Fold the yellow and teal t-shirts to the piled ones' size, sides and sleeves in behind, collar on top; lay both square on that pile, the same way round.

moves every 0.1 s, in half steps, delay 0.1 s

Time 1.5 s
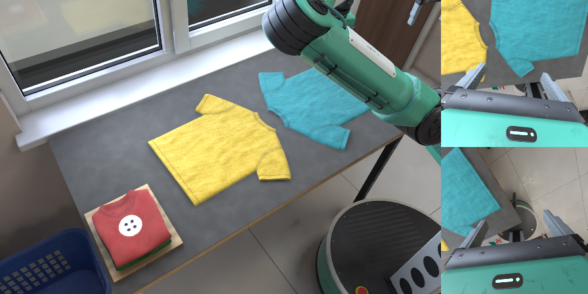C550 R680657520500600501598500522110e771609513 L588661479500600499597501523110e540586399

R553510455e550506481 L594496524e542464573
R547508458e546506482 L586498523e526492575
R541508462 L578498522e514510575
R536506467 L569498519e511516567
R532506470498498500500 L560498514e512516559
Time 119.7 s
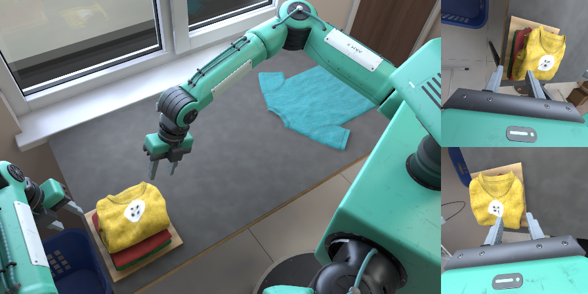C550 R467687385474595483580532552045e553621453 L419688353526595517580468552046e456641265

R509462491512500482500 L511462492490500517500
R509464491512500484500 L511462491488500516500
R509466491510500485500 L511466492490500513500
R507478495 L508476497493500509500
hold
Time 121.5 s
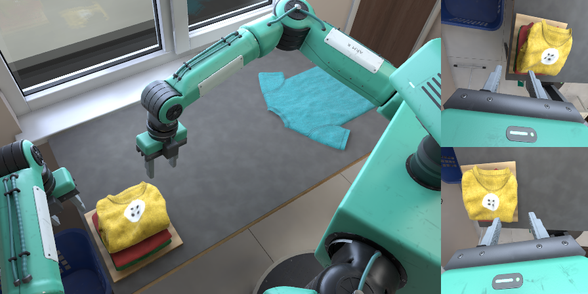C550 R469680384488599492574514565055e549614444 L422679351511599509586486548051e457635263

R503522508504466503500 L510500499503518504500
R503522508504466503500 L510502497503518504500
R503522510503466504500 L510502497503516504500
R503522510503466504500 L508502497504516503500
R503520510505466505500 L508500497504518503500
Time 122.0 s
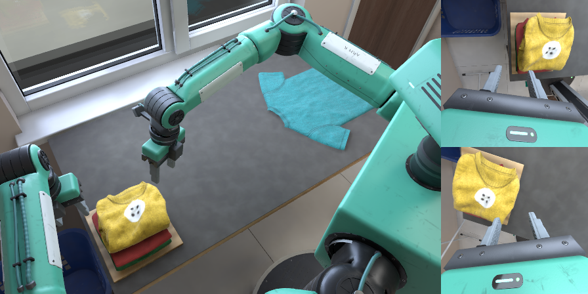C550 R469687386488599492549513586055e549620447 L424680350509599510593488534051e458635260

R503520508505466505500 L510500497503518504500
R505522507504466503500e499516504 L510500497503516504500
R505522507504466503500e499518504 L510502499503516504500
R503522508504466503500e501516504 L510502497503518504500
R503522508503466504500 L510502497503518504500
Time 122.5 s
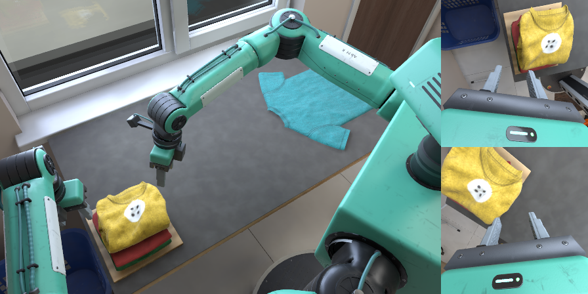C550 R469693388487599492519511598055e549624449 L425681349508599512598490518051e459636258

R503520510503466504500 L508500497503516504500
R503520510505466505500 L510500499503516504500
R503522510505466505500 L510502499503518504500
R503522508504466503500 L508502497503518504500
R503522508504466503500 L508502497503516504500
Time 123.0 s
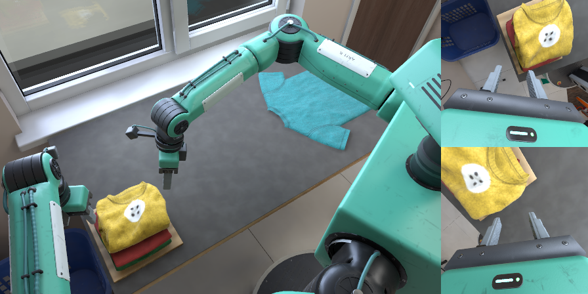C550 R469700391486599491486507599055e550629451 L427682349507599513600493501051e459637255

R503522508505466505500 L510500497503516506500
R505522507505466505500e501516504 L510500497501518506500
R503520510504466503500e500512502 L510500499501518504500
R503520510504466503500e500514502 L510502499501516504500
R503522508504468503500 L508502497503516504500
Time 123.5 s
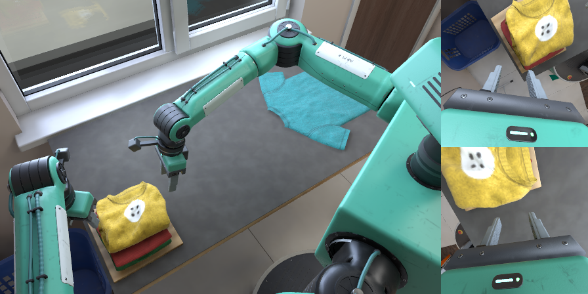C550 R469706393486599491456502590055e550633453 L429683348505599513599497485051e460638254

R503522504503480504500
R502520502
R502520500
R500520498
R500520498
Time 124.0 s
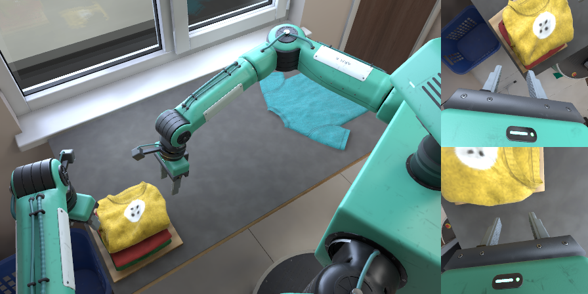C550 R469712394485598490445500583055e550638453 L429683348504599514598499480051e460638252

R500518498
R496510497
R491502493
R489498491
R489498489
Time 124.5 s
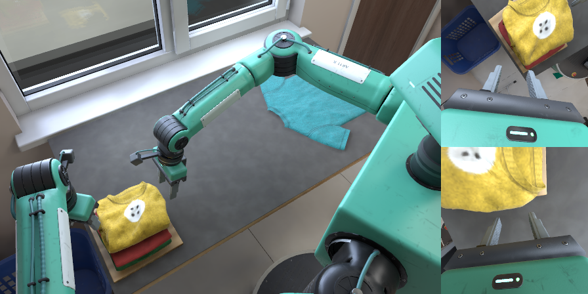C550 R467716392485598490445500584055e549640452 L429683348504599514598499480051e460638252

R489498491
R489498491
R489498491
R489498491e488502483
R489498493e488500483
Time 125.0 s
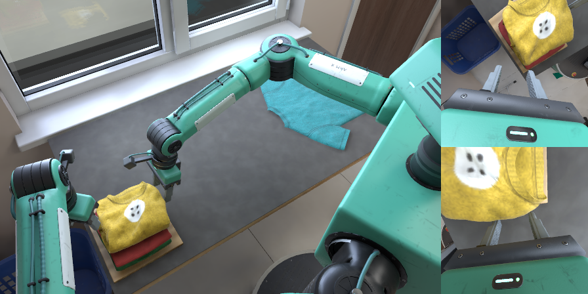C550 R464716390485598490445500584055e546641448 L429683348504599514598499480051e460638252

R489496491e488504483
R489498491e488508483
R489498491e488508483
R489498491e488506483
R489498491e488506483
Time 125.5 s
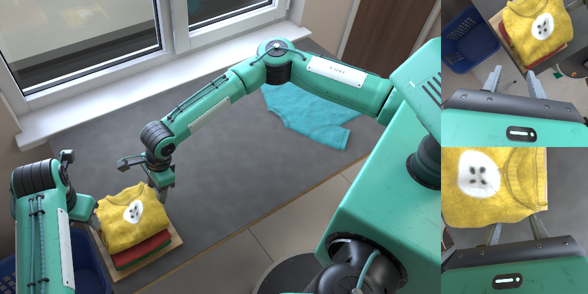C550 R460716387485598490445500584055e544642444 L429683348504599514598499480051e460638252

Re492502487
hold
R511494505
R519494510
R524492515
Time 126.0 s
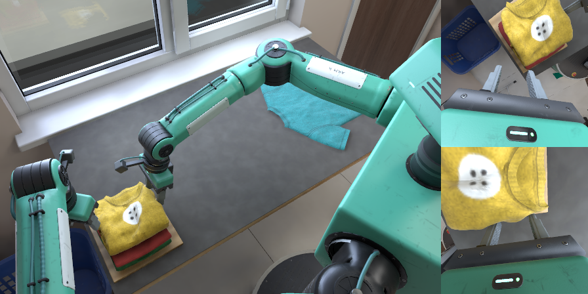C550 R460715387485598490445500584055e543641443 L429683348504599514598499480051e460638253

R524492515
R524492513
R524490511 L504498499500502502500
R527474509 L512502500501512504500
R531454504 L518504502503524506500
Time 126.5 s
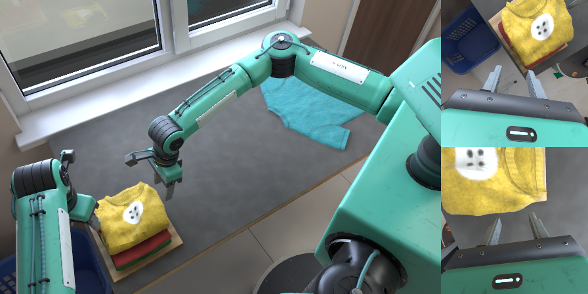C550 R465713391485598490445500584055e547640449 L430683347504599514598499478051e460638252

R533444502e516468518 L523506503503528508500
R533444502e516466516 L523506503503528508500
R532444500e516468514 L523506503503528508500
R532446500e518468514 L521506503503528508500
R533446502 L520506501503528510500
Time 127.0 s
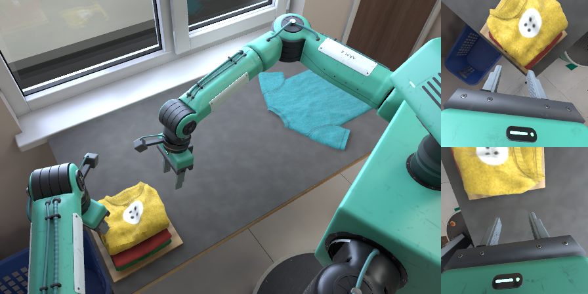C550 R474699391485598490445500584055e552631455 L435686348501599516589506454051e461639250

R531448502 L520504501503526510500e503498494
R520466499 L514502500503516506500
L506500501500506502500
hold
L502498502
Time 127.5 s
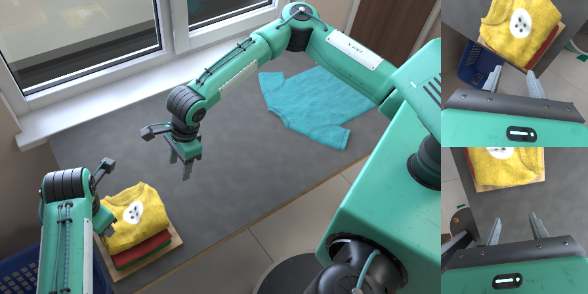C550 R478691391485598490445500584055e556625457 L438687348499598518580512441051e462640248

R504498499
hold
R504496501
R504498501
hold
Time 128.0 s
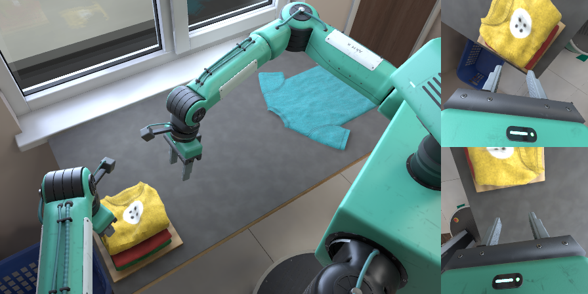C550 R478691391485598490445500584055e556625457 L438687349499598518580512442051e462640248

hold
hold
L515508504501508504500
L527518509501516506500
L534524510501518508500
L534524510501518508500
